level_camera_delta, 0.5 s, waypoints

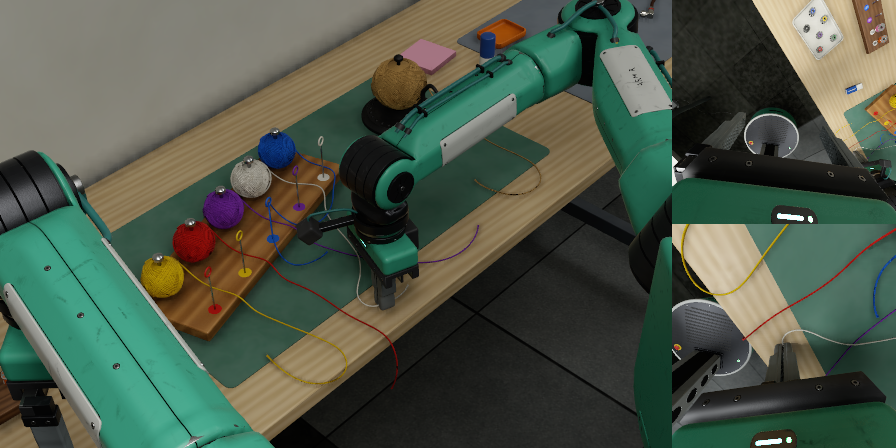R 13 951 939, 1 100 -1, -42 1 91, 1. L -247 653 534, 0 100 0, 1 0 100, 110. Camera 1763, -4 66 75, 100 5 0

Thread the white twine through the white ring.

R494473520500512500502
